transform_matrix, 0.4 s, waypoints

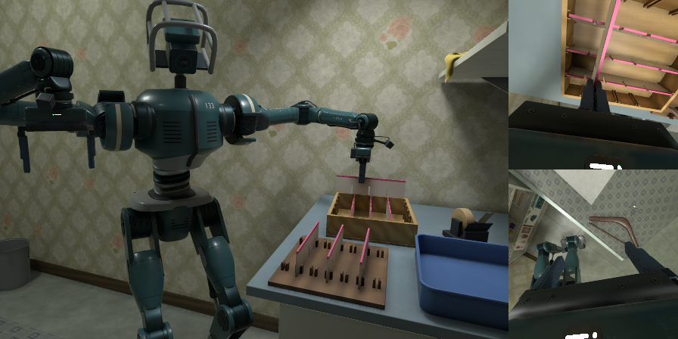R 307 -370 1049, 0 0 -100, 0 -100 0, 110. L 290 586 925, -1 0 -100, 63 -78 -1, 3. Base. Camera 1161 -403 1180, -84 51 -18, 52 86 2
right matrix: 1.000 0.000 0.000 0.307 0.000 -1.000 0.000 -0.370 0.000 0.000 -1.000 1.049; gripper: 0.110
left matrix: 0.778 0.629 -0.014 0.290 0.629 -0.778 0.001 0.586 -0.010 -0.009 -1.000 0.925; gripper: 0.003
base: 0.000 0.000 0.000

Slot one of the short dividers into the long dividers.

left matrix: 0.755 0.655 -0.007 0.283 0.655 -0.755 0.005 0.604 -0.002 -0.009 -1.000 0.920; gripper: 0.000
